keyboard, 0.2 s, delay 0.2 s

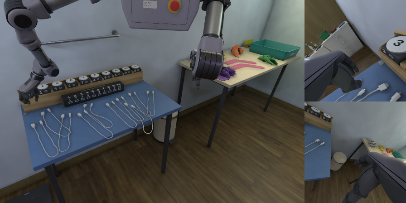R 292 490 1002, 0 100 0, 4 0 100, 96, tips 15 -12 123, 26 105 124, 5 106 125, -16 106 122, -40 102 103. L -652 563 857, 1 100 0, 80 -1 60, 23, tips 15 -28 125, 22 -66 125, 5 -65 125, -11 -40 66, -27 -38 60. Base. Camera 695, 2 54 84, 100 -4 0

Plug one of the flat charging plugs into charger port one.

B -3 0 -1.6
